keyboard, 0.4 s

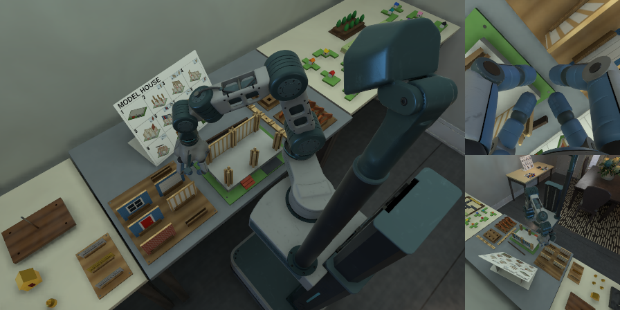R -133 859 538, 0 100 0, -72 0 70, 27, tips 0 -23 158, 23 0 157, 0 23 157, -23 0 158. Base. Camera 1819, 0 82 57, 100 0 0

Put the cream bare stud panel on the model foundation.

> a33 f11 s41 q26 x1
